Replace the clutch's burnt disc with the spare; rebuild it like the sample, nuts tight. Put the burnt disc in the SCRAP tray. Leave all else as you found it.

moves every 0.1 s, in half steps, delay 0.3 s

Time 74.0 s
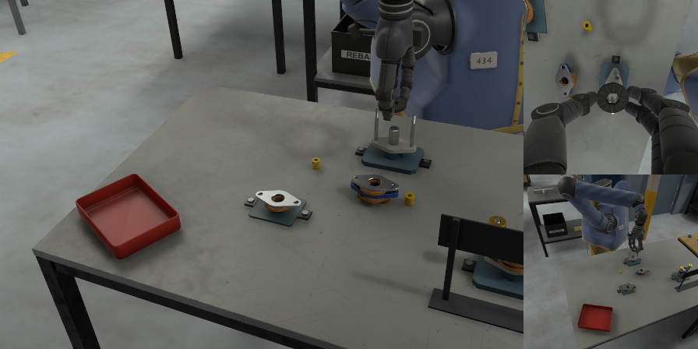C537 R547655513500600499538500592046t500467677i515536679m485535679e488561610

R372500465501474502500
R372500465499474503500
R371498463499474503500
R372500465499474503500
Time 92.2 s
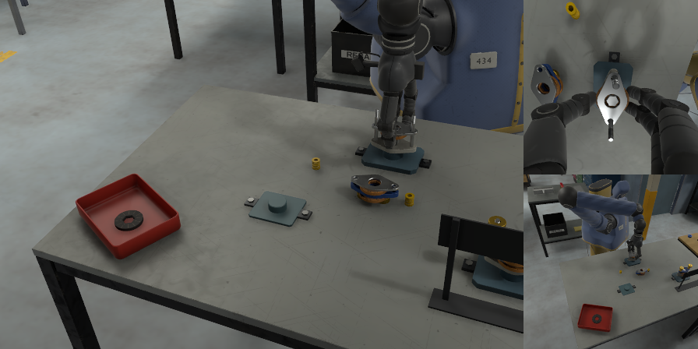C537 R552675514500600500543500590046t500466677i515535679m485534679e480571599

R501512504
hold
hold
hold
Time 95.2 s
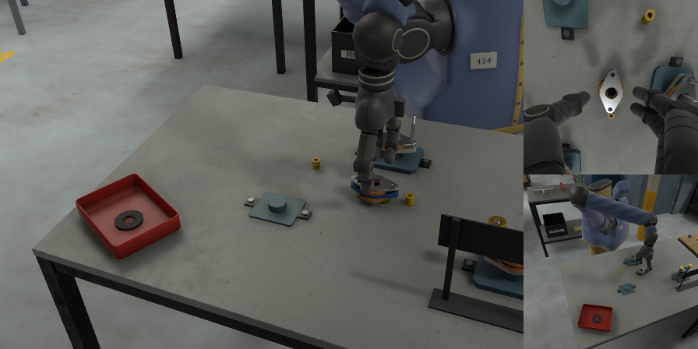C537 R538676484500600500543500590070t500453675i515546677m485546677e488567583

R501516502
R502532499
R502536499
R501526502
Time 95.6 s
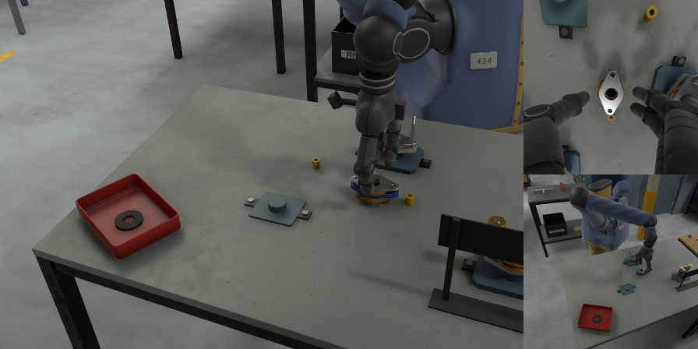C537 R538677484500600500543500590070t500453675i515546677m485546677e487569582

R501512504
hold
hold
Rt500507501i500495501m500495501
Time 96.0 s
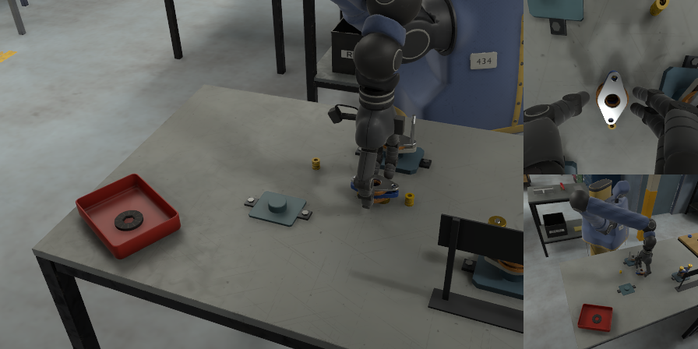C537 R538684484500600500543500590070t500453675i515546677m485546677e485572580

hold
Rt500507501i500495501m500495501
Rt500508501i500494501m500494501
Rt500508501i500494501m500494501
Rt500506500i500494500m500494500
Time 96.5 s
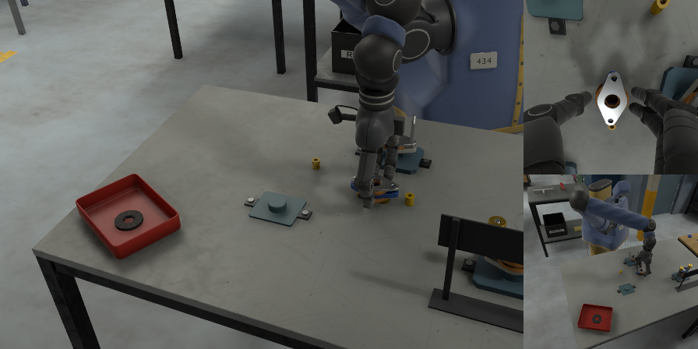C537 R538684483500600500543500590060t500459676i515542678m485542678e485572580

Rt500505500i500493500m500493500
Rt500507498i500492499m500493499
Rt500509498i500492499m500492499
Rt500511497i500491498m500491499
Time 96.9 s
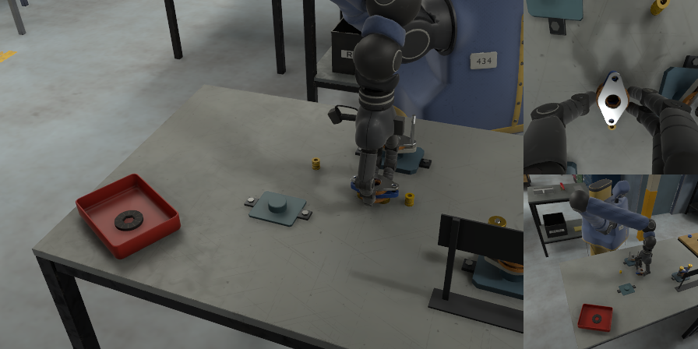C537 R538684483500600500543500590048t500465677i515536679m485535679e485572580

Rt500512496i500490498m500491498
Rt500513496m500490498
R501494502t500514496
R501480502
R501464502
R503442501
R503426503
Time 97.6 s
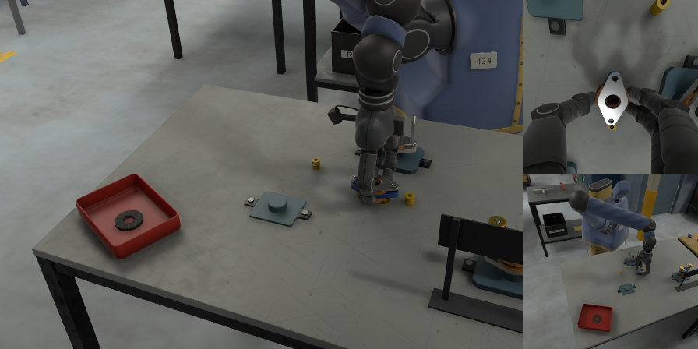C537 R538684483500600500543500590046t500466677i515536679m485535679e485572580

R506416510
R510414520
R517430536e513480533
R526450554e498492538
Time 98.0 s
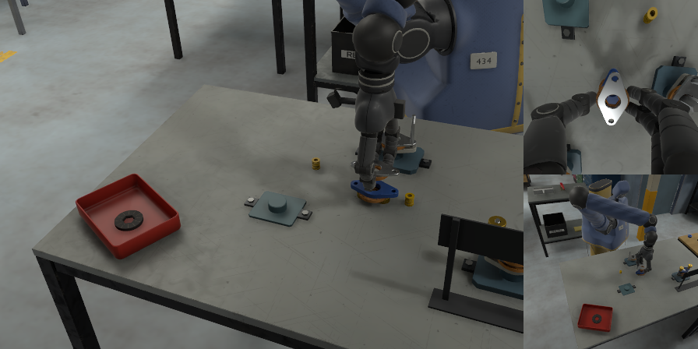C537 R538673483500600500543500590046t500466677i515536679m485535679e488567584

R535474577
R541488587
R542494591
R539496581
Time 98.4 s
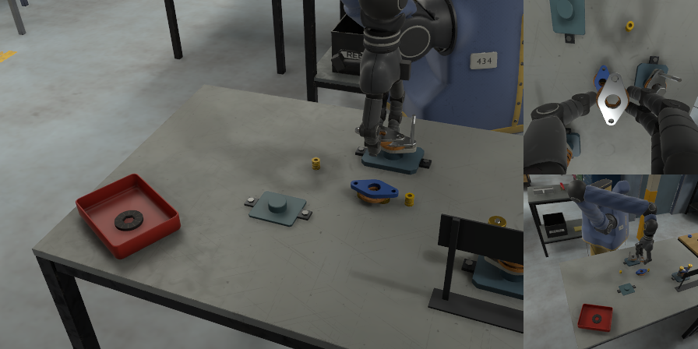C537 R542658492500600499543501590046t500466677i515536679m485535679e490562595

R532498565
R522500545
R512498525
hold
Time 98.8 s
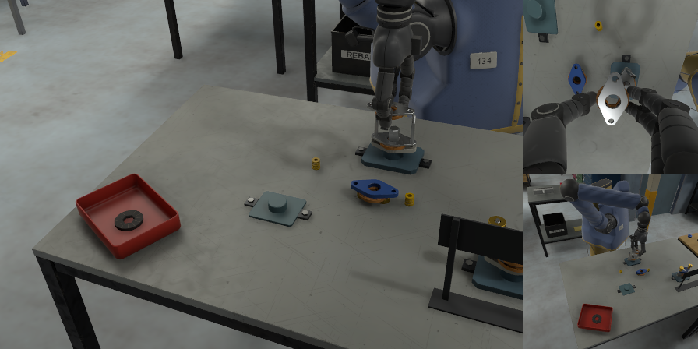C537 R549657508500600499543501590046t500466677i515536679m485535679e487563603

hold
hold
R503510503
R503522503
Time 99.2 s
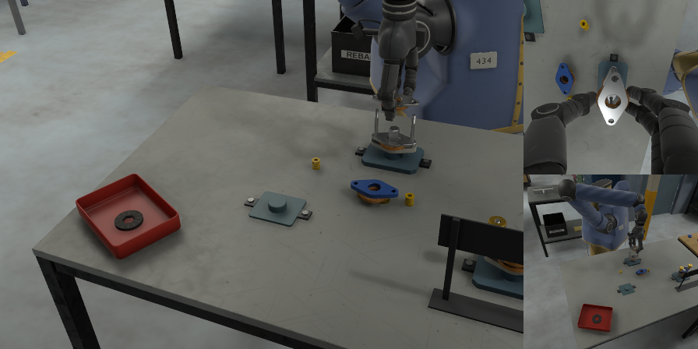C537 R552658514500600500543500590046t500466677i515536679m485535679e485564606

R503528501
R501526502
R501524504
R503524503
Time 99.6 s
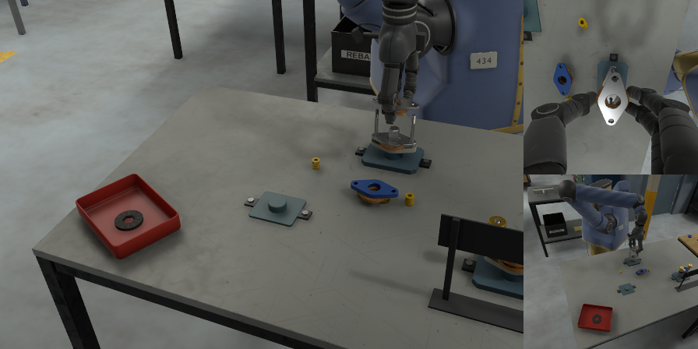C537 R552661514500600500543500590046t500466677i515536679m485535679e484566604

R503526503
R503526501
R503530503
R501534504
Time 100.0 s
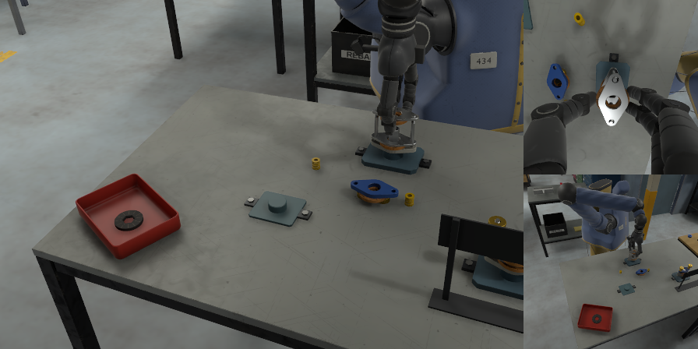C537 R552667514500600500543500590046t500466677i515536679m485535679e482568602

R501532504
R503524501
R503512501
R501502504
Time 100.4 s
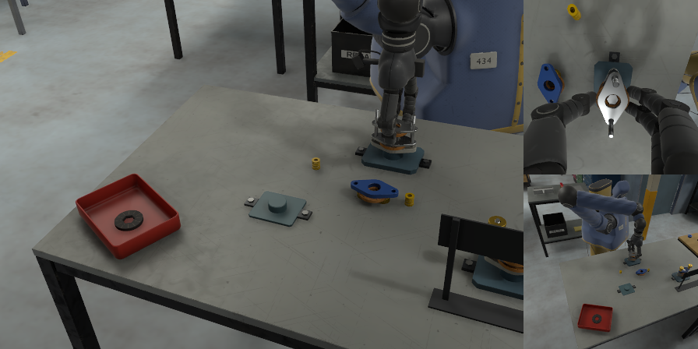C537 R552675514500600500543500590046t500466677i515536679m485535679e480571598

hold
hold
Rt500488499i500509498m500509498
Rt500486498i500511497m500511497
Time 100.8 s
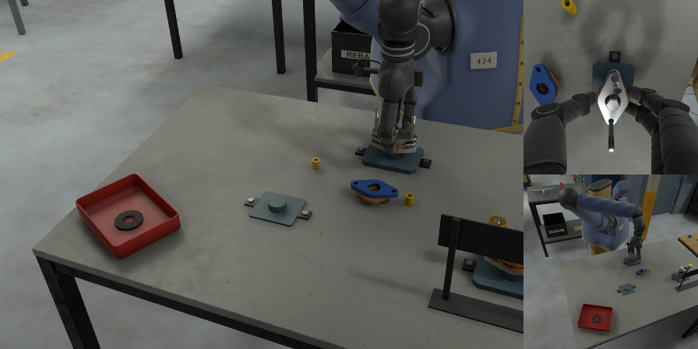C537 R552678514500600500543500590046t500466677i515536679m485535679e479572598

R501494502t500483498i500513497m500513497
R501488502t500493499i500506499m500507499
R503464501t500499500i500501500m500502500
R503438501i500498501m500499501
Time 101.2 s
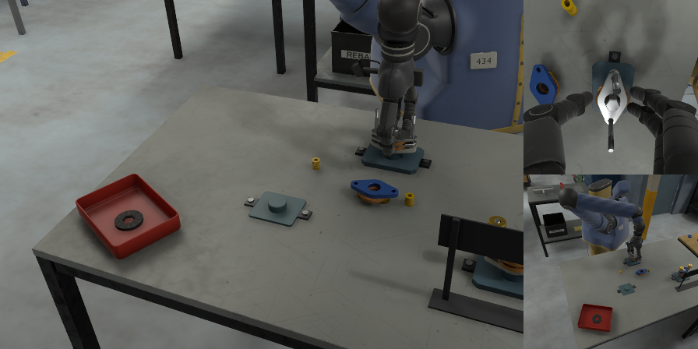C537 R552677514500600500543500590069t500453675i515545676m485544676e479572598

R503424501
R499424498
R489430477t500501500
R478440451
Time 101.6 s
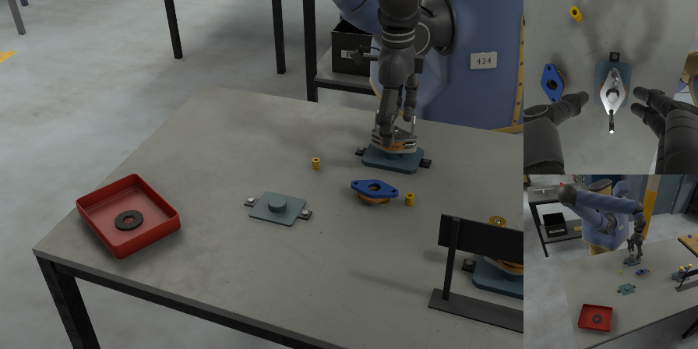C537 R552667514500600500543500590071t500452675i515546676m485546676e482568602

R463466418
R452488394
R448514390
R452536401
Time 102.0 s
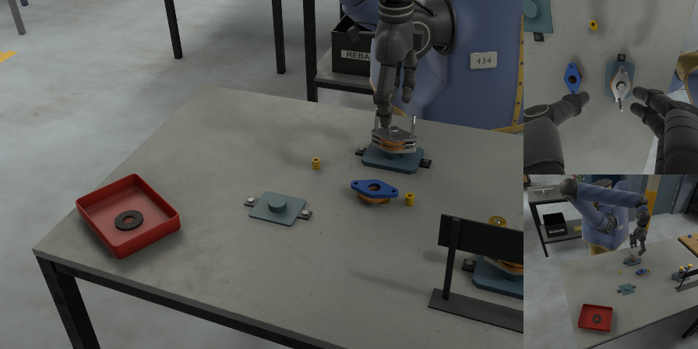C537 R549655507501600500543500590070t500453675i515546677m485546677e487563604

R472568440
R489594478
R500592500
R504572505
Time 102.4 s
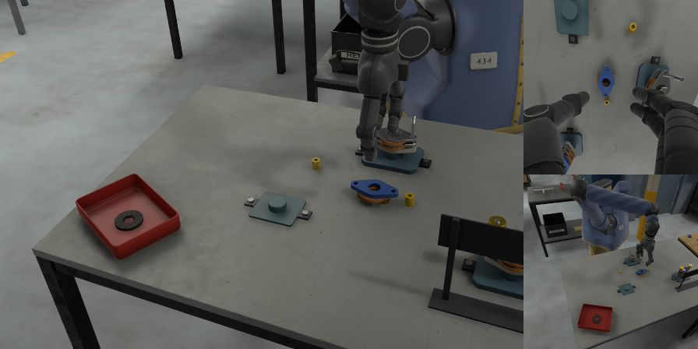C537 R538663484501600501543499590070t500453675i515546677m485546677e493563587

R504538505
hold
hold
hold
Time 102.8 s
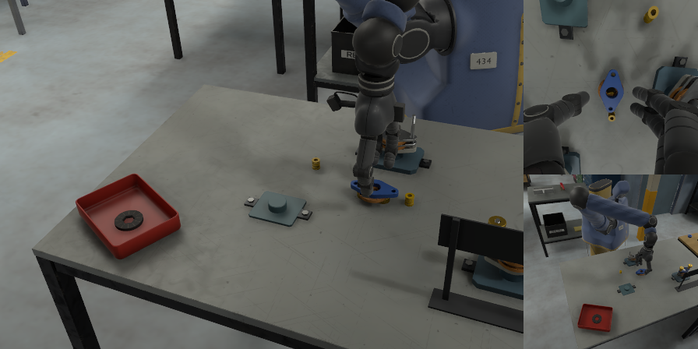C537 R537679483500600500543500590070t500453675i515546677m485546677e487569582

R501518497
R500536496
R501542497
R501530502e483524483
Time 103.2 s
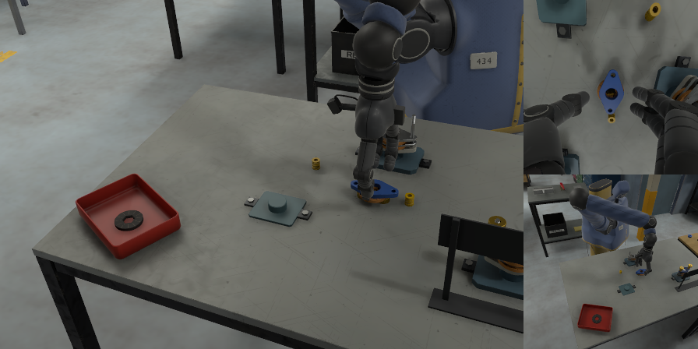C537 R538680483500600500543500590070t500453675i515546677m485546677e486570581

R501514504
hold
R503496501
hold
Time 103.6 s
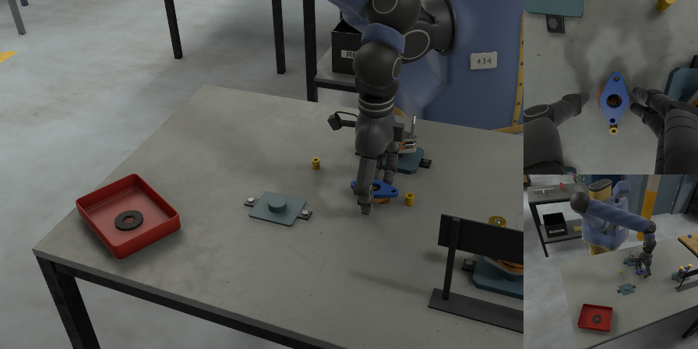C537 R537687483500600500543500590070t500453675i515546677m485546677e484574578

hold
hold
Rt500506502i500496502m500496502
hold
Rt500507501i500495501m500495501
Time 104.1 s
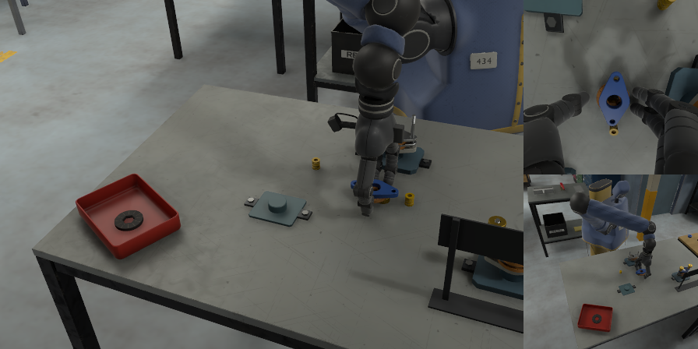C537 R537687483500600500543500590070t500453675i515546677m485546677e484574578

Rt500509500i500493500m500493500
Rt500509500i500493500m500493500
Ri500493500m500493500
Rt500504500i500493500m500493500
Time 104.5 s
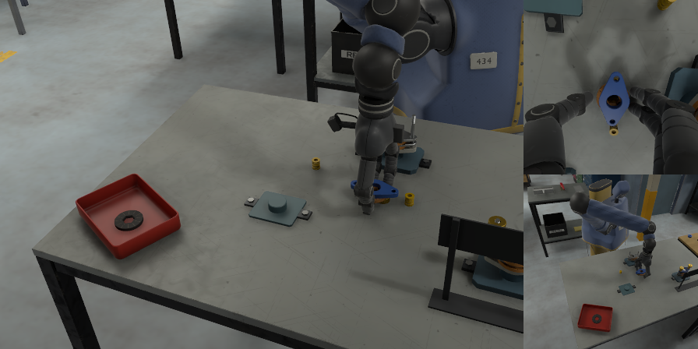C537 R537687483500600500543500590056t500461677i515540678m485540678e484574578

Rt500506500m500493500
Rt500509499m500492499
Rt500511498i500494499m500491498
Rt500513496m500490498
hold
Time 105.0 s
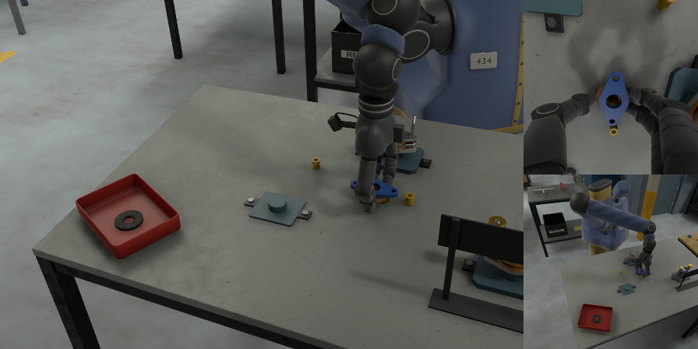C537 R537687483500600500543500590047t500466678i515537679m485534679e484574578

R501494504t500513496
R501480504
R501460502
R503436501
R503416501
R505404507
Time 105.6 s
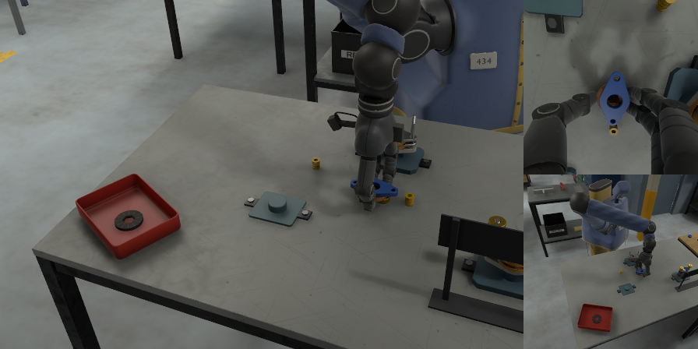C537 R537686483500600500543500590046t500467677i515537679m485535679e484573578

R506402515
R515418533
R524440551
R533466573
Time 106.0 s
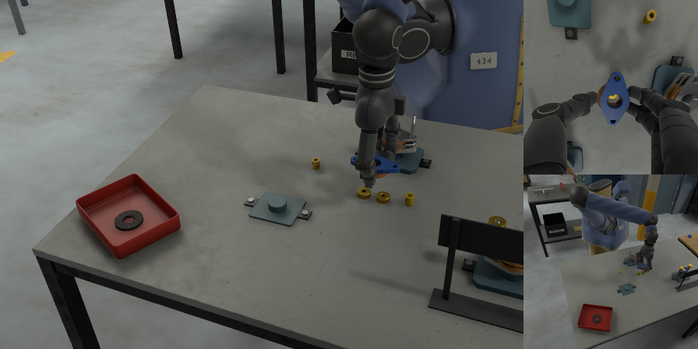C537 R538668483500600500543500590046t500467677i515537679m485535679e491564586

R542484589
R544492594
R542496589
R534498568
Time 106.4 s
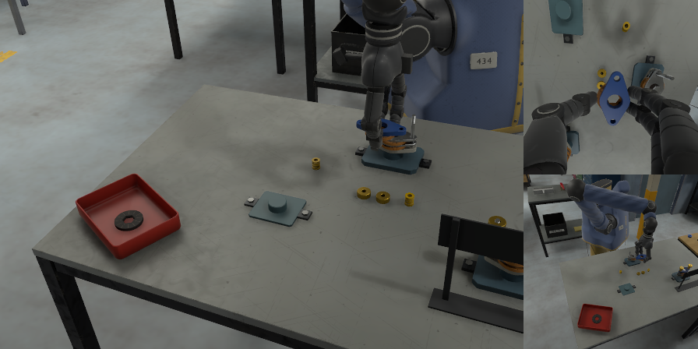C537 R542657493500600499543501590046t500467677i515537679m485535679e491562594

R526498550
R515496526
R506496510
hold
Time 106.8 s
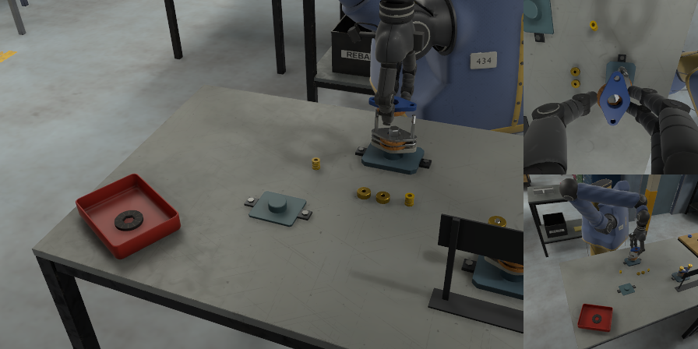C537 R551657512500600499543501590046t500467677i515537679m485535679e486563606

R501498502
hold
hold
R503508501
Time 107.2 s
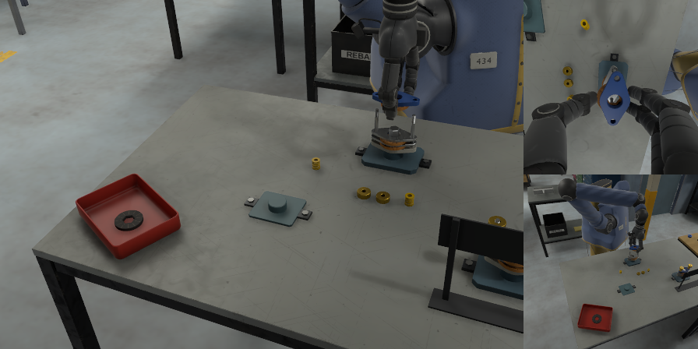C537 R552657514500600500543500590046t500467677i515537679m485535679e486564606

R502520499500498500500
R500526500
R501524502
R503524503
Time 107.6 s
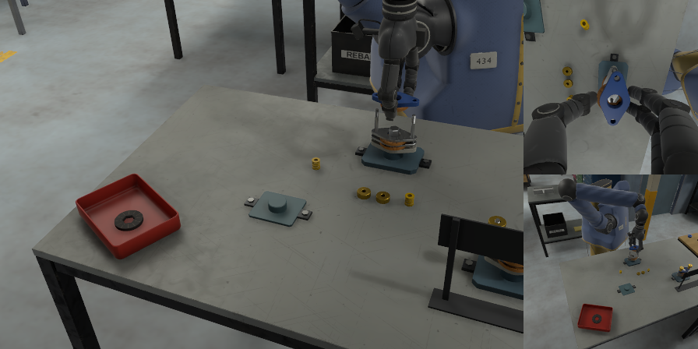C537 R552658514500600500543500590046t500467677i515537679m485535679e486564606

R503524503
R501524504500502500500
R502524506
R502524506
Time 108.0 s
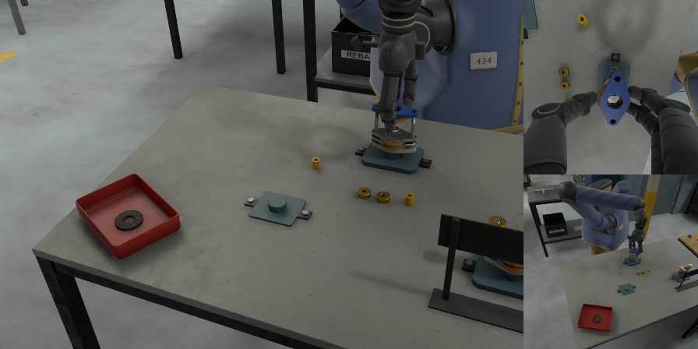C537 R552665513500600500542500591046t500467677i515537679m485535679e483567602

R501522504
R501518502
R501514502
R501510502
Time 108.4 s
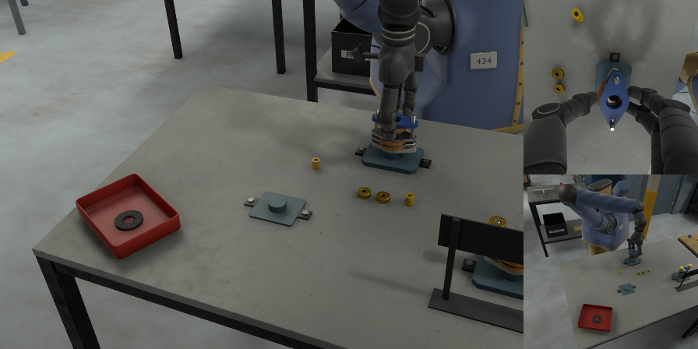C537 R552671514500600500543500590046t500467677i515537679m485535679e481569600

hold
hold
hold
Rt500483498i500509497m500509497
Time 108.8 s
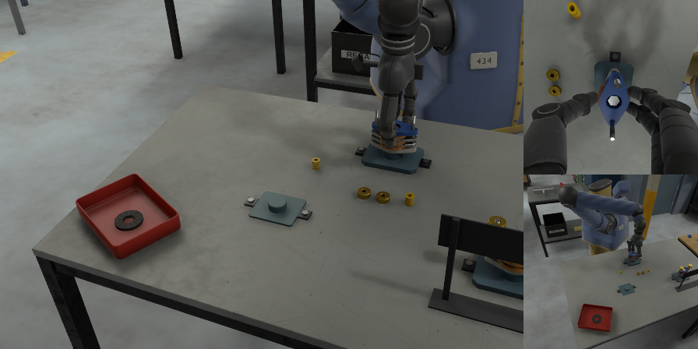C537 R552674514500600500543500590046t500468677i515538679m485536679e480570599

R501494502t500480498i500511497m500510497
R501492502t500481498i500511497m500513497
R501490504t500495499i500504499m500507499
R501470504t500502500i500499500m500501500
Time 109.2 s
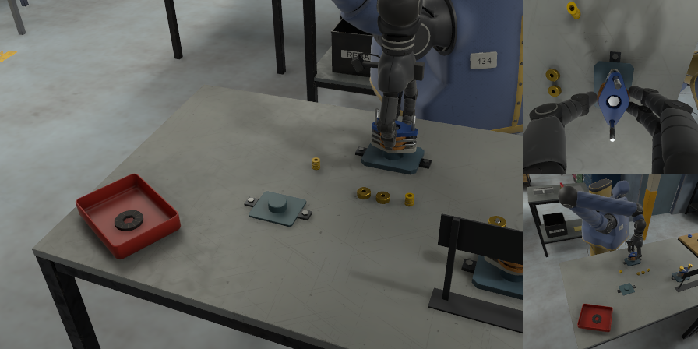C537 R552674514500600500543500590056t500461676i515541678m485539678e480570599

R502446499t500504501e510486515
R502420484i500498501e527472515
R502414462e544462502
R501438422e554462463
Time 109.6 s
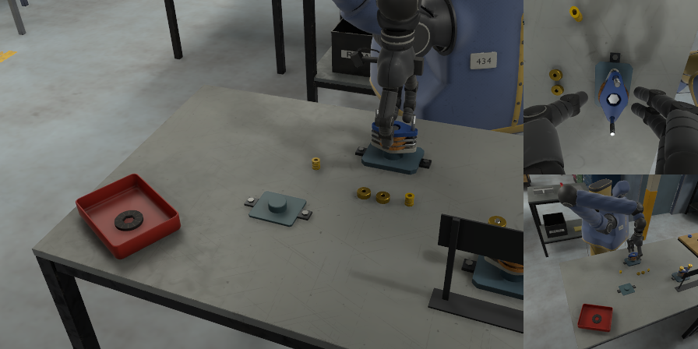C537 R552668514500600500543500590073t500451675i515547676m485547676e482568601

R501476388
R500502369
R501516377
R501554416
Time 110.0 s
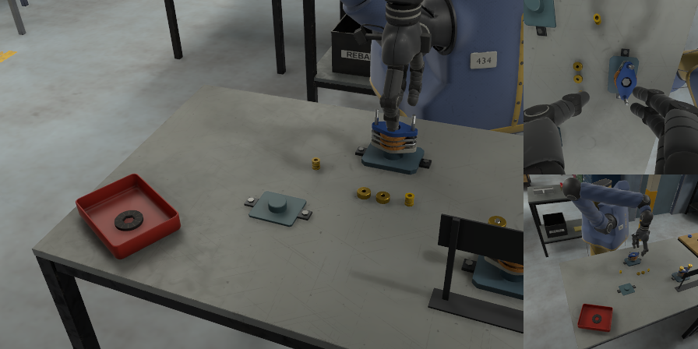C537 R552656502501600500543500590071t500453675i515546677m485546676e490562600

R503594458e475544430
R501602487e441570439
R501586497e440570451
R501548502e464544474
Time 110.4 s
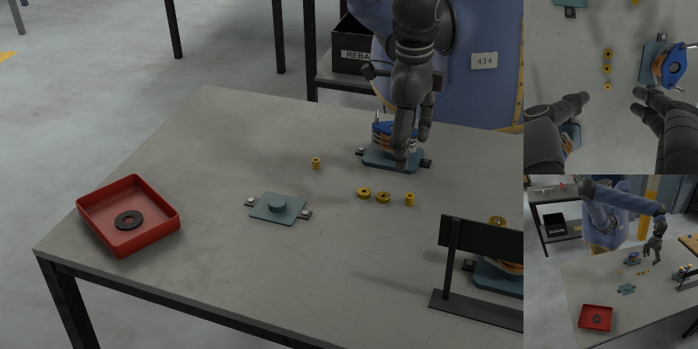C537 R552664480500600501543499590071t500453675i515546677m485546676e500559580

R504514505498502501500
hold
hold
hold
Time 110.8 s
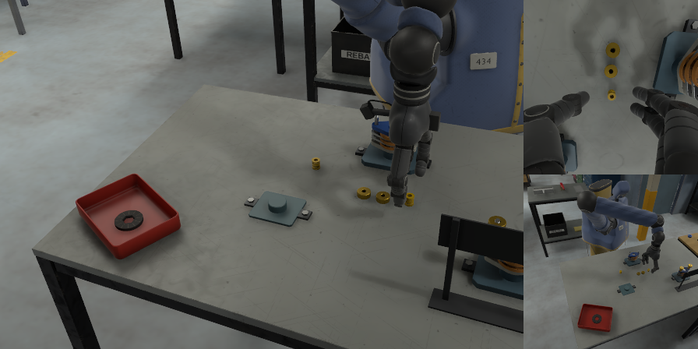C537 R552679478500600500543499590071t500453675i515546677m485546676e491571570

hold
R498498501
R498498501
hold
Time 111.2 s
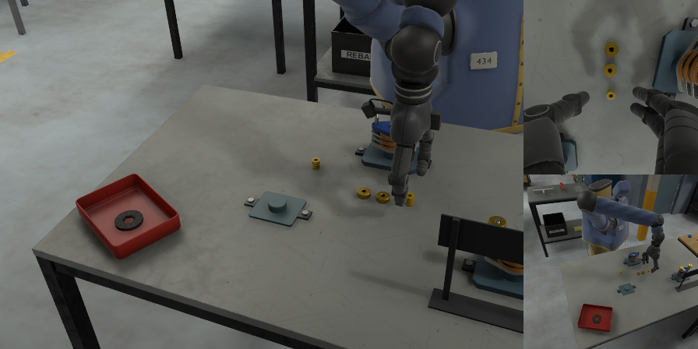C537 R552679478500600500543500590071t500453675i515546677m485546676e491571570

hold
R503508503t500504495i500496494m500495494
R503518503t500509490i500488484m500487484
R501522504t500512484i500489484
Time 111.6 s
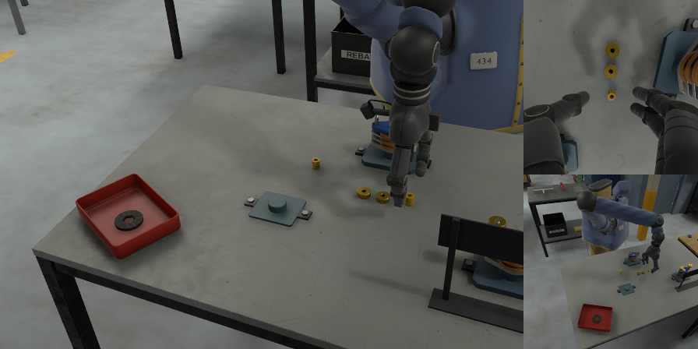C537 R552679478500600500543500590071t500453675i515546677m485546676e491571570

R501520504t500510488i500490490m500490491
R503520503t500506493i500491497m500492497
R503520503t500503498i500495499
R503522503t500503500i500496500
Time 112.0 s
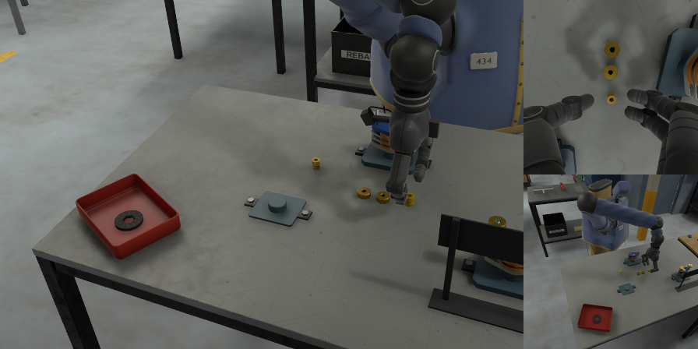C537 R552684478500600500543500590044t500466660i515532660m485532661e490573569

R501522504t500501502i500499500m500499500
R501520502t500502499i500495499m500496499
R501518502t500503500i500499500m500499500
R501510504t500504498i500498499m500497499
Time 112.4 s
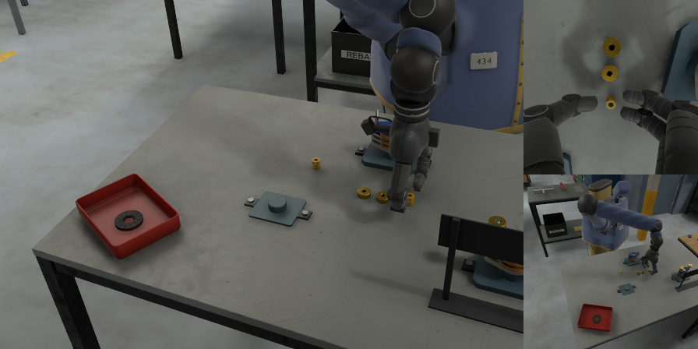C537 R552689479500600500543500590034t500470659i515526660m485526660e489575567

R501502504t500502500i500501500m500501500
hold
Rt500500501i500501501
hold
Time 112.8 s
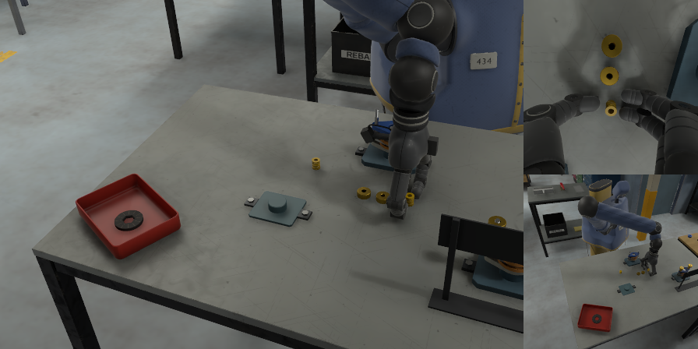C537 R552692479500600500543500590029t500473658i515524659m485524659e488576566

hold
R503496501
R503496503
R503496503
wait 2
Rt500506500i500491500m500492501
Ri500490500m500490501
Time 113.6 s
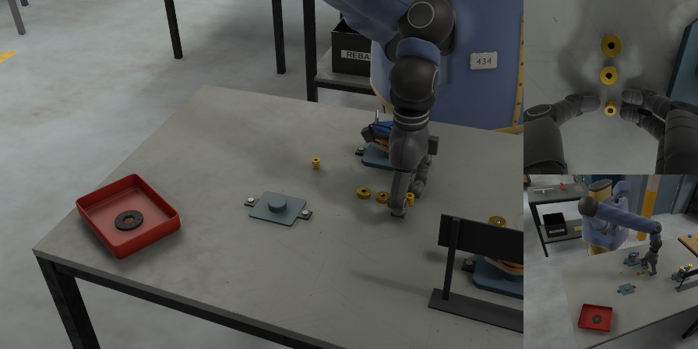C537 R552692479500600500543500590030t500473659i515525660m485525660e488576566

Ri500495500m500495500
Rt500503500i500496500m500496500
hold
Rt500503500m500498500
Rt500499500
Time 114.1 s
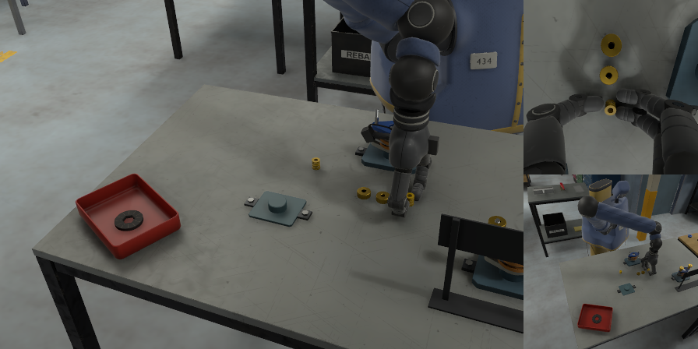C537 R552692479500600500543500590016t500479659i515517660m485518660e488576566

Rt500503498i500497498m500496498
Rt500507496i500494497m500493497
Rt500510495i500492496m500491496
R501486502t500507497i500495498m500493497
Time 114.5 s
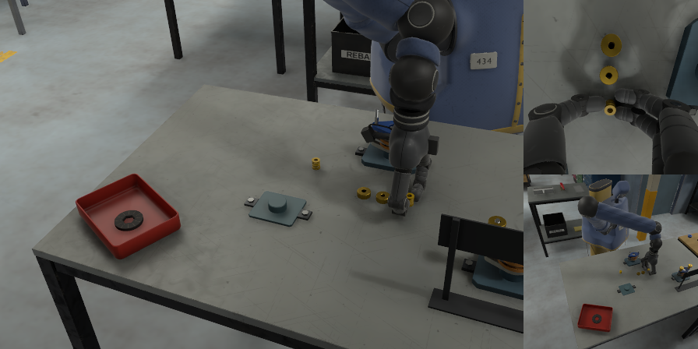C537 R552692479500600500543500590013t500480659i515515660m485516660e488576566

R501466502t500506498
R503438501t500503498i500501501m500494497
R503408501t500502499i500502502m500495498
R502386506t500501499i500503502e525462535
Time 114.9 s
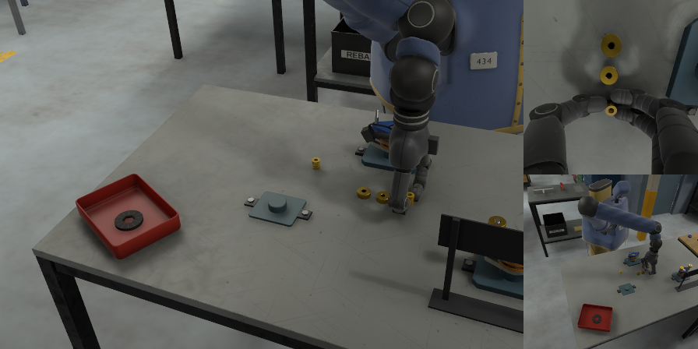C537 R552691479500600500543500590006t500483658i515508657m485515660e488576566

R503374512t500501500m500496499e529456540
R508392538t500500501i500502501m500497499
R519432581
R524470615
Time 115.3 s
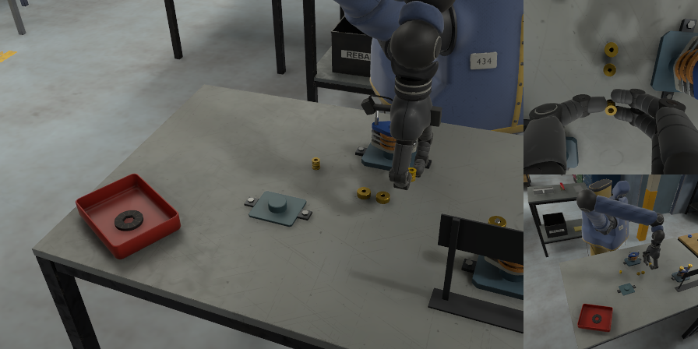C537 R552671479500600500543500590007t500483658i515510659m485515660e493566575

R525490623t500500499i500501501
R524502609m500498499
R521512584
R514514551i500501500
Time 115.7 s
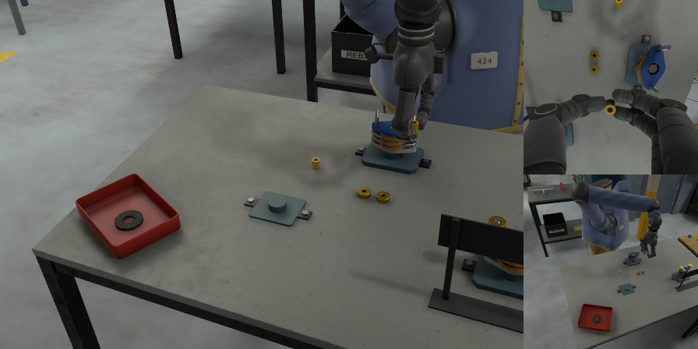C537 R556658497500600499544501590009t500481659i515511659m485515661e489564591

R506508521
hold
hold
R504504505
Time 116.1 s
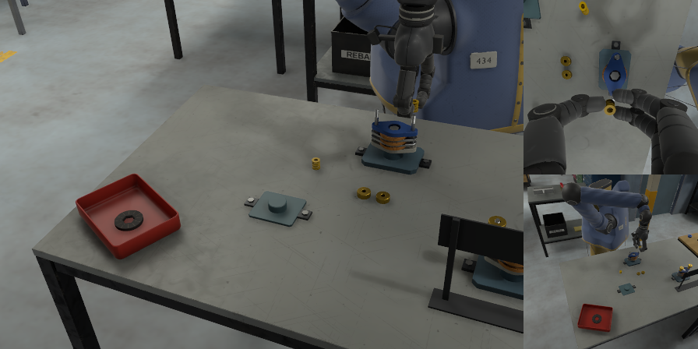C537 R559660511500600499544501590010t500481659i515512660m485514661e485566596

R505510507
R504514505500498500500
R501516504
R501522504
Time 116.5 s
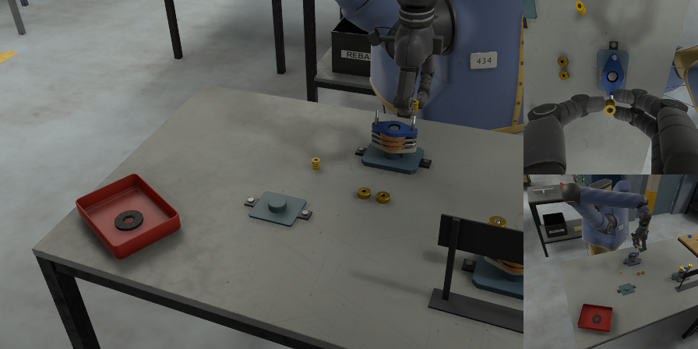C537 R559661512500600500544500590010t500481659i515513660m485514661e485567596

R501526504e481522484
R503528501
R503528501
R501520504
